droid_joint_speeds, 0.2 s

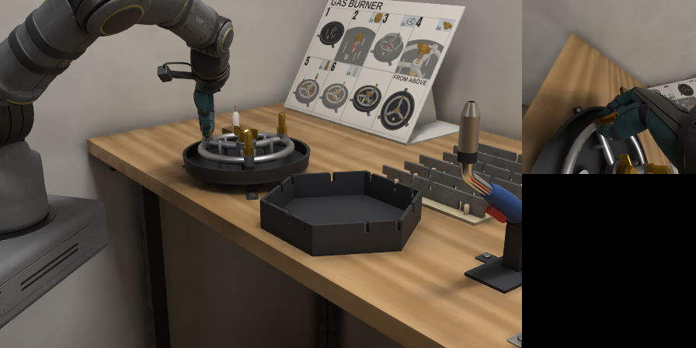R joints 101 52 84 116 -37 35 -30, 443 -153 927, 0 0 -100, 91 40 0, 17, tips 13 27 104, 18 56 105, 4 57 105. Torso joints 524. Base. Camera -659 -649 1255, 89 32 -33, 33 -94 -2

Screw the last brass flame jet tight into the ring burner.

[0.08, -0.20, -0.01, 0.14, 0.02, -0.23, 0.26, 0.90, 0.006, 0.030, -0.014, -0.005, -0.029, -0.013, 0.000, -0.015, -0.005, 0.000, 0.000, 0.000, 0.00]
